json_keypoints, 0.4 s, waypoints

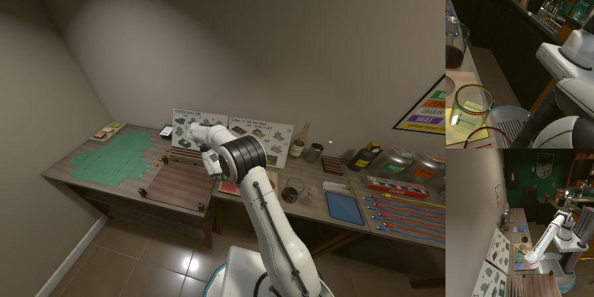R 502 282 129, 6 -18 -98, -69 -72 9, 0, tips 22 52 177, 23 77 179, 9 64 89, -14 61 80, -32 59 73. Base. Camera 22 178 816, 70 17 -69, 24 -97 0
{"arm": {"points": [494.2, 303.7, 247.1, 508.8, 289.3, 128.4, 495.0, 274.9, 130.2], "thumb": [22.0, 52.3, 177.0], "index": [23.1, 77.2, 178.8], "middle": [9.3, 63.7, 89.3], "ring": [-14.0, 61.3, 79.6], "little": [-32.0, 58.7, 72.8]}, "base": [0.0, 0.0, 0.000]}

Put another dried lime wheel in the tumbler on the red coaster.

{"arm": {"points": [494.3, 303.7, 247.0, 512.0, 292.6, 127.9, 491.9, 271.7, 130.5], "thumb": [22.0, 43.6, 176.9], "index": [22.2, 85.6, 178.6], "middle": [9.3, 61.7, 99.9], "ring": [-14.0, 56.1, 86.0], "little": [-30.6, 57.5, 78.0]}, "base": [0.0, -0.1, 0.000]}
